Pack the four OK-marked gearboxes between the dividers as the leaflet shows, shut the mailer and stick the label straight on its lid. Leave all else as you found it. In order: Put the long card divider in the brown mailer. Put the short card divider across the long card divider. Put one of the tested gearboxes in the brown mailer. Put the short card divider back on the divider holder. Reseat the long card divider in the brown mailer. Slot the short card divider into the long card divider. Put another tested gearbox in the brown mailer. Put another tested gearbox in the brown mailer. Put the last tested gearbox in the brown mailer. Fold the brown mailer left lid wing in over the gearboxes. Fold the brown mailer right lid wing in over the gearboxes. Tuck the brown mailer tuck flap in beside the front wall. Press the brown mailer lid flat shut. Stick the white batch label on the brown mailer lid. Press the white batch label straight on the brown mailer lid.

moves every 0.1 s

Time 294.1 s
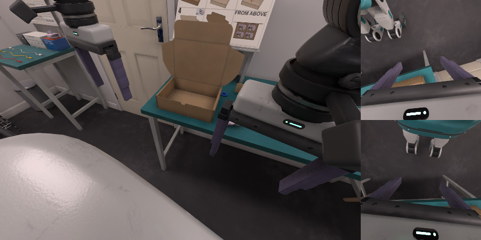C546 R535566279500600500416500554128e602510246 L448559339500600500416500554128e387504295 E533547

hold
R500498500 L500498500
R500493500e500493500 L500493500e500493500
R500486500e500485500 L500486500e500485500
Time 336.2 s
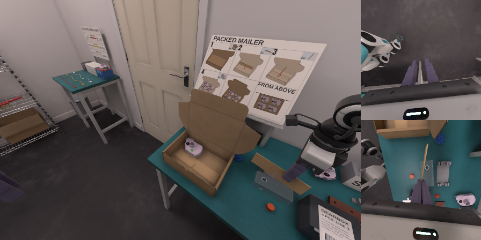C539 R593605305499600500573501568002e637542245 L402583283500600500418500558025e367519216 E500539

R550512528500484499500
R546519528501488499500
R536530522501492499500
R525539515501495499500
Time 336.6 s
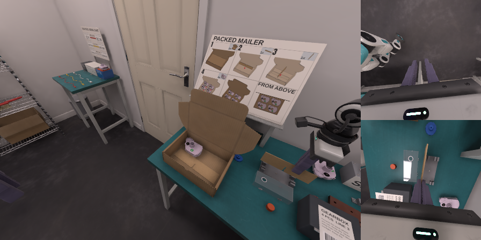C539 R611616315499600499561501579002e637543245 L402583283500600500418500558025e367519216 E500539

R513536509e498505506
R504526504e499502503
R500513501
hold
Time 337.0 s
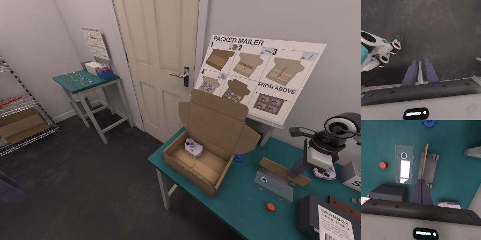C539 R613625317500600500560500580002e636545246 L402583283500600500418500558025e367519216 E500539

R500500500
hold
hold
R499502500
R499504500
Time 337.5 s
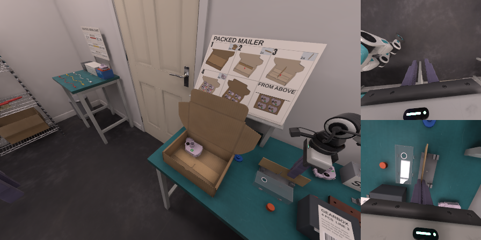C539 R613626317500600500560500580002e636545246 L402583283500600500418500558025e367519216 E500539

R500504500
R500503500
R500504500
R500504500
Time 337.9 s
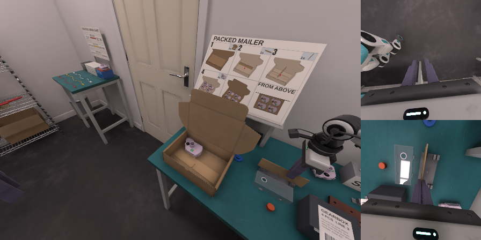C539 R613627317500600500560500580002e636545247 L402583283500600500418500558025e367519216 E500539

R501505500
R501506500
R500505500
R500505500
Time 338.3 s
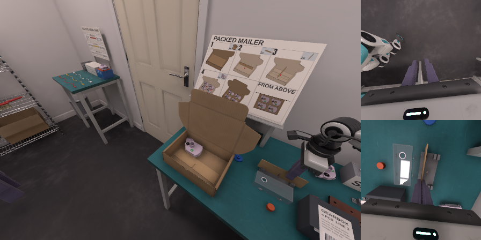C539 R613629317500600500561500580002e636546247 L402583283500600500418500558025e367519216 E500539

R500505500
R499505500
R499504500
hold
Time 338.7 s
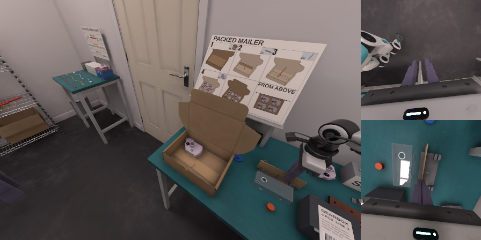C539 R613631317500600500561500580002e636546247 L402583283500600500418500558025e367519216 E500539

hold
hold
R500500500500500500516
hold
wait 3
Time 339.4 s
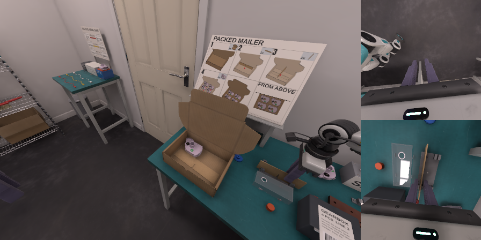C539 R613631317500600500560500580018e636547247 L402583283500600500418500558025e367519216 E500539

hold
R500495500
R500485500
R497473499
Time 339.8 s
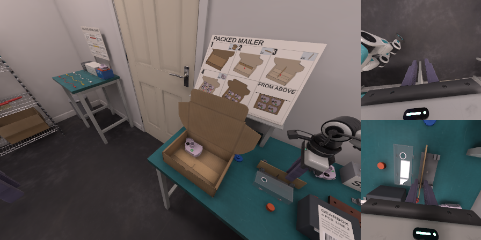C539 R613627317500600500560500580018e636546247 L402583283500600500418500558025e367519216 E500539

R492463498500500500503
R482464495500500500507
R470474491
R458485488499501500517
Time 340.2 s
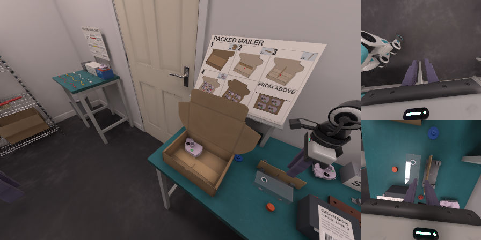C539 R603614314500600501561499579034e637543246 L402583283500600500418500558025e367519216 E500539

R447494486
R442499485500501500516
R441500485e489503527
R440500488499501501517
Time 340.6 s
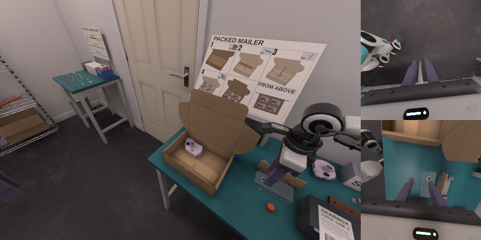C539 R578613307501600501562499579061e634545254 L402583283500600500418500558025e367519216 E500539

R440500493499502501500
R440501500
R441501509500501501500
R444502520500501501500
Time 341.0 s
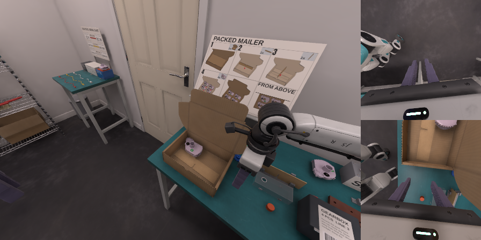C539 R552613309500600500563500577068e621549274 L402583283500600500418500558025e367519216 E500539

R450503532500501500500
R457510536500501500503e458504535
R465521534
R475534527
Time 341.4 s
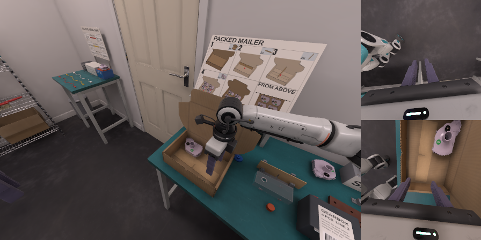C539 R534619323501600499564500576071e602552290 L402583283500600500418500558025e367519216 E500539

R485546517501500501500
R494546508
R499535503
R501520501
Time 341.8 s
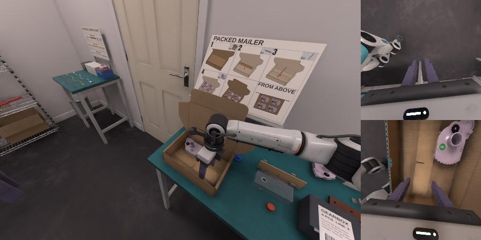C539 R531636326501600499564500576071e596560291 L402583283500600500418500558025e367519216 E500539

R502509500
R501502500
hold
hold
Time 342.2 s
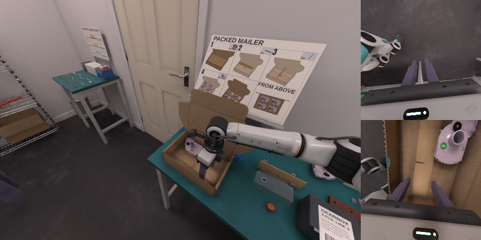C539 R531637326500600500564500576071e596561291 L402583283500600500418500558025e367519216 E500539

R501502501500500500496
R500505500500500500493
R500506500
R500505500
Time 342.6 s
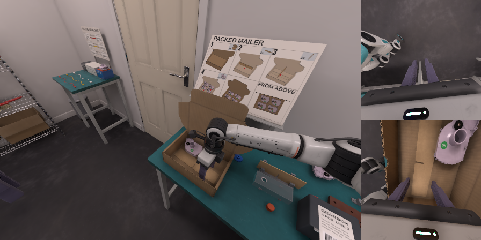C539 R531639326500600500565500576071e596562290 L402583283500600500418500558025e367519216 E500539

R500503500
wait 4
R500502500500500500497
R500501500
hold
hold
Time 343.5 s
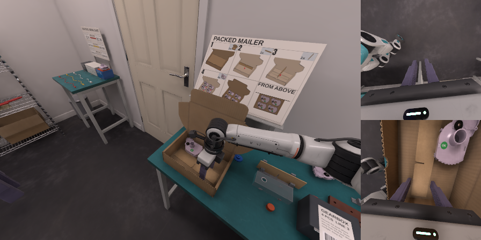C539 R531639326500600500564500576064e596562290 L402583283500600500418500558025e367519216 E500539

hold
R500501499500500500497
hold
R500501500500500500497
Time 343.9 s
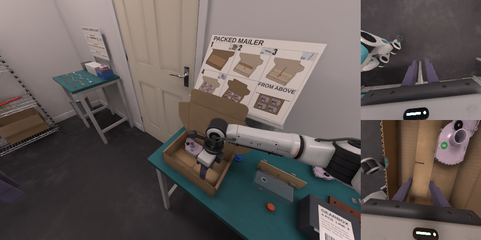C539 R531639326500600500564500576058e596562290 L402583283500600500418500558025e367519216 E500539

hold
R501501500500500500497
hold
R500501499500500500495 L501500501500501500500
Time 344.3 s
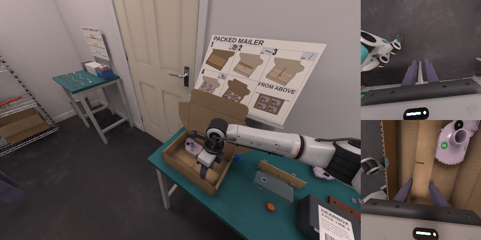C539 R531639326500600500564500577054e597562290 L402583283500600500418500558025e367519216 E500539

R499500497 L505501503501505498500
R497498495 L510501506501510496500
R495496495 L517502510502517493500
R496493496 L523503513503524490503
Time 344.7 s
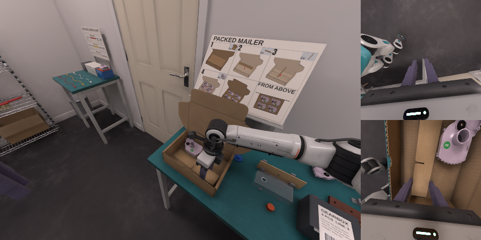C539 R530638325500600500564500576053e596562290 L406583285506600501428503570025e366522219 E500539

R497487497 L528504515505528488500
R499480499 L531504517506530487504
R500470501 L532503517508530486500
R500462500499500500500 L533503516509530486500
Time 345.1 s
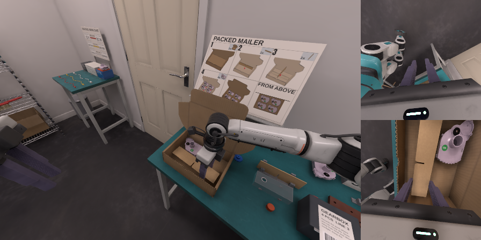C539 R529630324500600500564500576053e597558291 L419585292526596503467506594029e364532226 E500539

R497459497497500501500 L533503514511529486500
R492460493495500503500 L533503514512529486500
R484464487492501507500 L533503514514528486500
R476470482488501510500 L534503514515527486503
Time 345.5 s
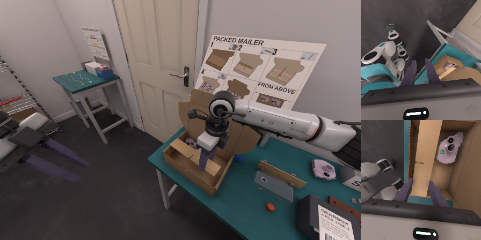C539 R526612321494600493565509576053e597552293 L434586298547588503510491599029e364541233 E500539

R472478479485501513500 L534502513516526485500
R471485477484501514500 L533502513518525485500
R471489477483501515500 L532501512520523485500
R471490477483501515500 L532501512521522484500
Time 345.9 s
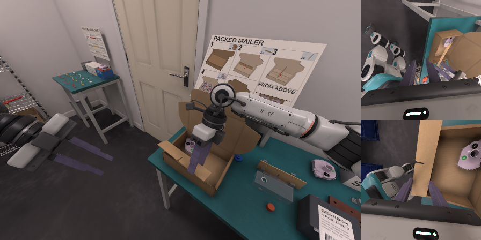C539 R513605311474592471561539569053e594555293 L448587304567575503541461583032e366550238 E500539

R470490476484502515500 L530501512521520485500
R468489475485502514500 L526501510519516487500
R466489474487501512500 L519500507514512490500
R467489474490500509500 L511501504509507494500
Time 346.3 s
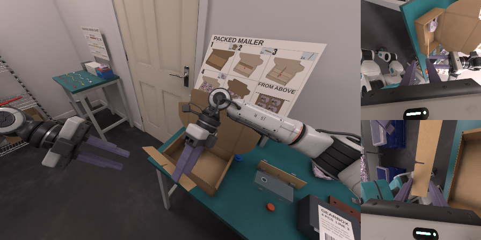C539 R499600300456576452552565556053e591562293 L460588308580559502548433556032e369561242 E500539

R473491480494500506500 L505500502505503497500
R482494485 L502500501
R490497492499501501500
hold
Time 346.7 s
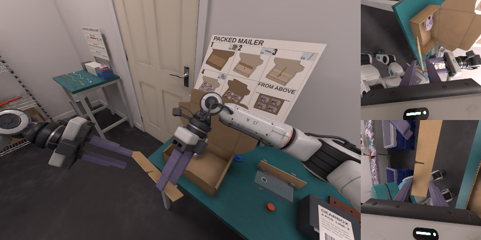C539 R491597293452571448548570552053e588564293 L461588309582557502548429552032e370563243 E500539

hold
hold
hold
L503504502500500500496
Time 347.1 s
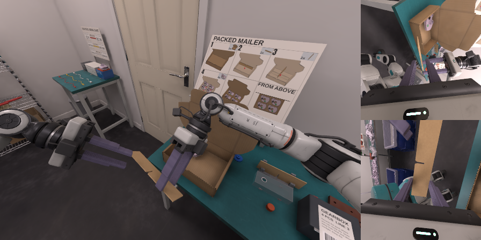C539 R491597293452571448548571552053e588564293 L461588309582557503548429552032e370562243 E500539

L506508506500501500491
L507511508
L508513509500500500497
L507511508
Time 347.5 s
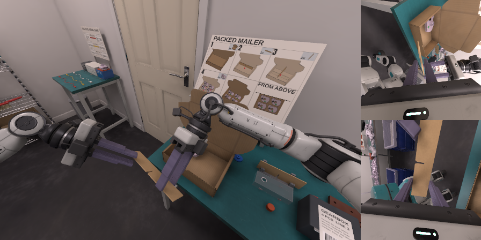C539 R491597293452571448548571552053e588564293 L464593312582557502548429552020e373567246 E500539

L506509506
L504505504
hold
hold
L499500500500500500480
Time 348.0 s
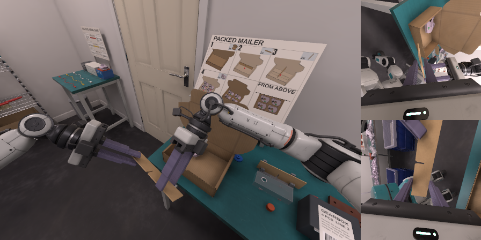C539 R491597293452571448548571552053e588564293 L466595314582557502548429552020e374570248 E500539

hold
hold
hold
hold
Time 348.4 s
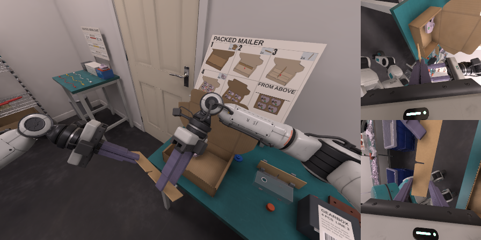C539 R491597293452571448548571552053e588564293 L466595314582557502548429552002e374570248 E500539

hold
hold
hold
R500500500500499500516
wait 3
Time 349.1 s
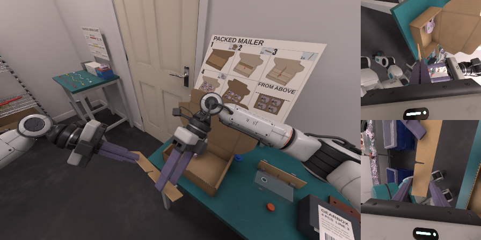C539 R491597293452571448548571552069e588564293 L465595314582557502548429552002e374569248 E500539

R500500500500500500500
hold
R503496503
R508489508
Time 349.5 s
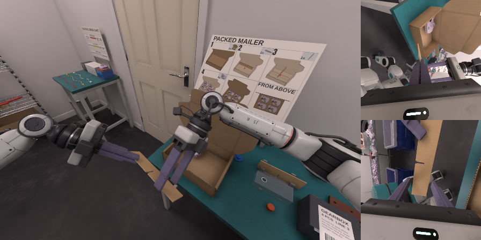C539 R492596294452571448548571552069e588564293 L466595314582557502548429552002e374570248 E500539

R513485512501500500500
R517486513502499499500
R522492512503497496500 L500502504498499501500
R528501510506495494500 L498505513496498502500
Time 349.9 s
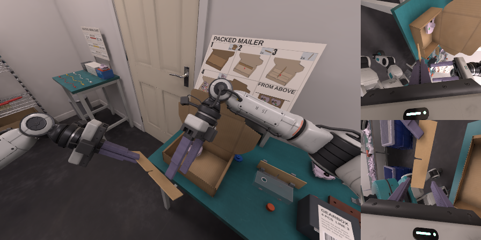C539 R500591300456574450549567556069e590560294 L465595315582558501548431554002e375570249 E500539

R535509510511492491497 L496508520492495505500
R542513511518487486500 L495509523486491509500
R547515513525483483500 L495509522482488511500
R549515515529481482500 L495509518481488512500
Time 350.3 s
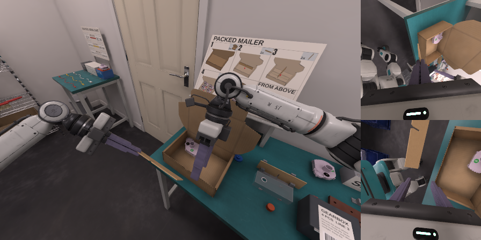C539 R519597305482594470545535582066e596552293 L463599325574568498547451574002e380571259 E500539

R549513516528483485500 L495508515481488513500
R548512516523486489500 L496507515481488513500e515490528
R542511513516490493500 L496508516481488512500
R531508509508495497500 L495509520481488512500
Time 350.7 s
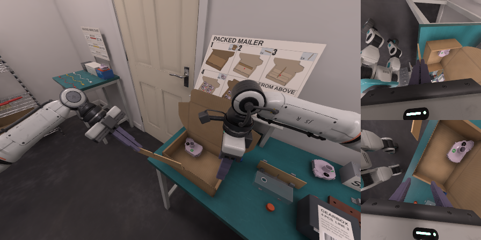C539 R538602311499600499531501595066e607548288 L461603332561578488538484591002e387568272 E500539

R518505505503498499497 L495509521484490510500
R507502502 L496508520490493506500
L497505514496496503500
L498502507499499502500
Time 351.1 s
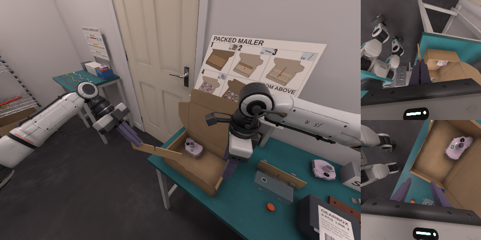C539 R541603312500600500530500595063e610548285 L460606339556581482530500595002e395565281 E500539

hold
L500500500500500500500
hold
hold
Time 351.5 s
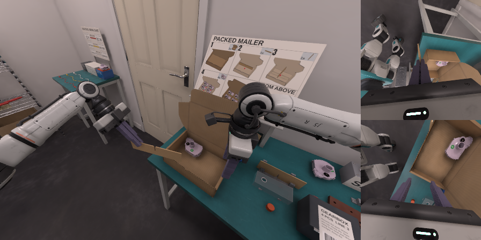C539 R541603312500600500530500595063e610548285 L460606339556581482530500595002e396565282 E500539

hold
B500500496
B500500484
B500500467
R502500499 L502500500 B500500451
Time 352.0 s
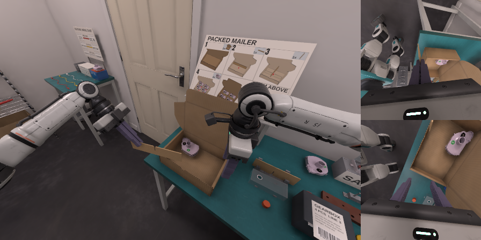C539 R541603312500600500530500595063e610548285 L460606339556581482530500595002e396565282 E500539

B500500440
L502500500 B500500435
B500500436
R500500500 B500500443
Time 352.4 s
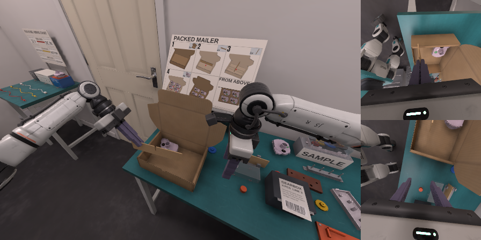C539 R541603312500600500530500595063e610548285 L460606339556581482531500595002e396565282 E500539

B500500453
L499500500 B500500468
R499500500 B500500485
R498500501 L498500500
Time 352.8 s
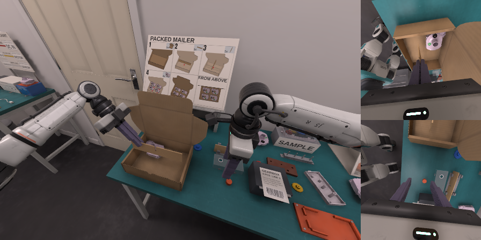C539 R541603312499600500530500595063e610548285 L460606339556581482531500595002e396565282 E500539

hold
R500500500
hold
hold
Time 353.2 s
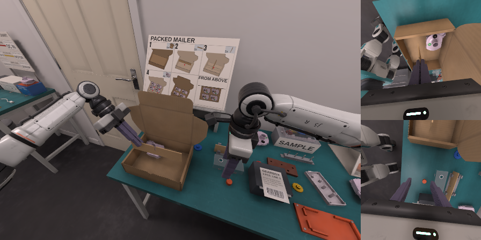C539 R541603312500600500530500595063e610548285 L460606339556581482530500595002e396565282 E500539

hold
R507501508 L502506506
R515503517500500500486 L505512512
R525506527 L506517514500501500500
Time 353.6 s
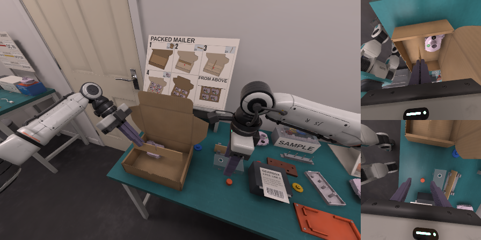C539 R544603315500600500530500595063e612548284 L461608341556581482531501595002e399565284 E500539

R532507535500500500463 L505520513
R535508539 L503523508
R536508539 L501525503
R536509539 L499525500
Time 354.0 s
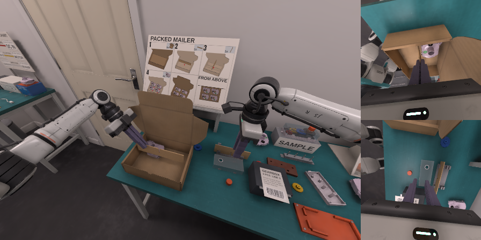C539 R559607331500600499530501595026e614549281 L462618345556581481531500595002e403568286 E500539

R535511538 L500525499
R529513532 L500521500
R521515524 L500516500
R512515514 L500511501
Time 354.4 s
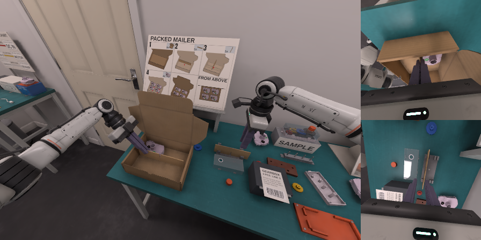C539 R572612345499600499530501595026e612550283 L462627345556581481531500595002e405571285 E500539

R506513507 L500508500
R502508503 L500504500
hold
hold
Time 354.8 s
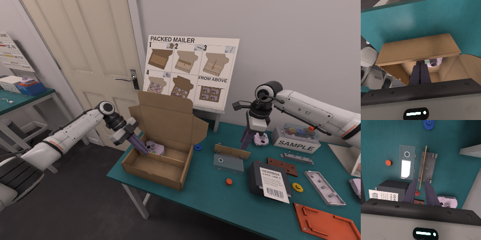C539 R573616347500600500530501595026e612551283 L462629345556581482531500595002e405572285 E500539

hold
R500509501
R500520501
R500527500
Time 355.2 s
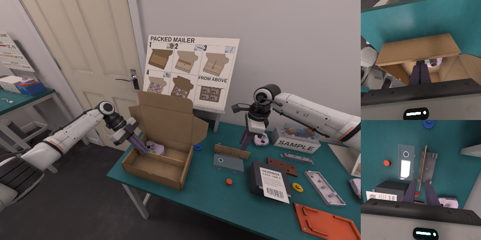C539 R573620347500600500530500595026e612553283 L462629345556581482531500595002e405572285 E500539

R500528500
R500525500
R500519500
R500510500
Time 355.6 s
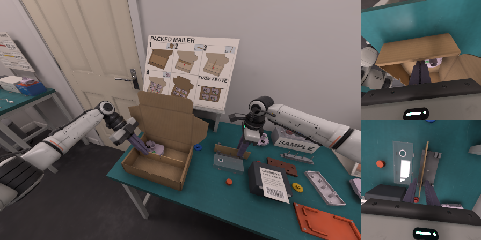C539 R573631347500600500530500595026e610557283 L462629345556581481531500595002e405572285 E500539

R500503500
hold
R500500500500500500474
hold
hold
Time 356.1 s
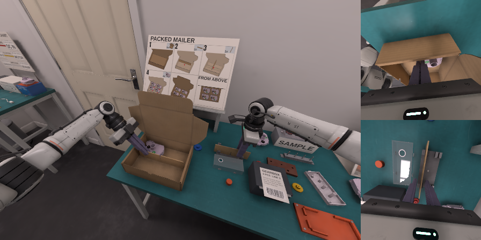C539 R573632347500600500530500595020e610557283 L462629345556581482531500595002e405572285 E500539

hold
hold
hold
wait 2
R500489500
